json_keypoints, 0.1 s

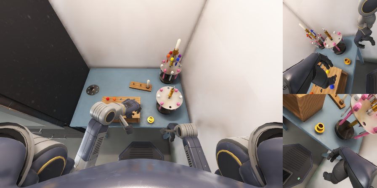R 212 -190 64, -42 1 -91, 91 0 -42, 41, tips 15 19 124, 24 75 126, 7 74 125, -10 40 66, -22 39 60. L 303 42 230, 0 -2 -100, -72 69 -1, 30, tips 15 -25 124, 24 -69 125, 6 -69 125, -10 -40 66, -22 -39 59. Base. Head 0 59. Camera 98 0 786, 52 0 -86, 0 -100 0
{"right": {"points": [262.5, -191.0, 172.4, 184.6, -190.1, 76.2, 239.5, -190.2, 50.8], "thumb": [15.1, 18.9, 124.4], "index": [24.3, 74.6, 125.7], "middle": [6.6, 74.2, 125.4], "ring": [-9.9, 40.1, 65.9], "little": [-21.5, 38.8, 59.7]}, "left": {"points": [302.5, 44.3, 350.2, 285.1, 59.5, 229.8, 320.9, 25.2, 230.5], "thumb": [14.9, -24.5, 124.3], "index": [24.2, -68.9, 125.3], "middle": [6.0, -69.4, 125.3], "ring": [-9.8, -39.9, 65.9], "little": [-21.7, -39.1, 59.4]}, "base": [0.0, 0.0, 0.000], "head": [0.000, 1.028]}

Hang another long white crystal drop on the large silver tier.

{"right": {"points": [262.4, -191.0, 172.3, 184.4, -190.2, 76.2, 239.4, -190.3, 50.7], "thumb": [15.2, 18.4, 124.4], "middle": [6.6, 74.0, 125.3], "ring": [-9.9, 40.1, 65.4], "little": [-20.9, 38.9, 59.1]}, "left": {"points": [305.7, 98.5, 321.7, 289.7, 115.7, 201.4, 323.4, 79.6, 202.0], "thumb": [14.5, -24.4, 124.3], "middle": [5.9, -69.5, 125.3], "ring": [-9.8, -39.9, 66.0], "little": [-21.5, -39.1, 59.4]}, "base": [0.0, -0.1, 0.000]}
